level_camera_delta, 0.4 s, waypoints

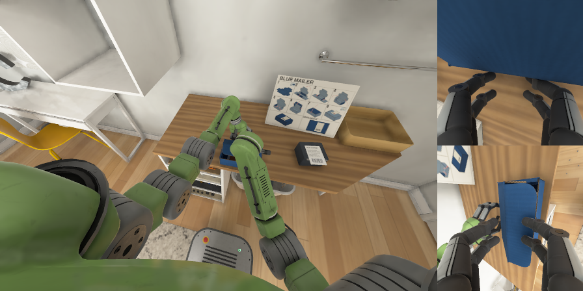R 104 551 384, 14 82 55, -19 57 -80, 40, tips 19 -28 146, 18 28 146, -18 28 146, -18 -28 146. L 123 678 538, 33 94 -8, -92 34 22, 50, tips 19 33 147, 18 -33 147, -18 -33 147, -18 33 147. Base. Camera 724, -3 81 59, 100 3 0

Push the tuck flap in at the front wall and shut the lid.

R504524511490499503501t500500500i500500500m500500500r500500500 L501499496499499499501t500499500i500500500m500500500r500500500 B500500500
